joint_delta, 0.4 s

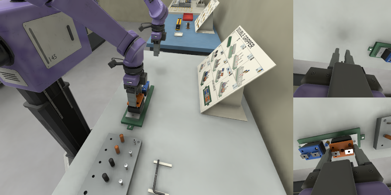R joints 135 3 42 107 -29 -54 76, 422 -22 93, 0 0 -100, 4 -100 0, 71. L joints 160 26 -5 119 -21 -50 25, 428 342 122, 0 0 -100, 0 -100 0, 21. Torso joints 772. Base. Camera 580 -408 471, -20 71 -68, 96 27 0

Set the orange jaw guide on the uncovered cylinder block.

R492494493498492512498490 B500500500
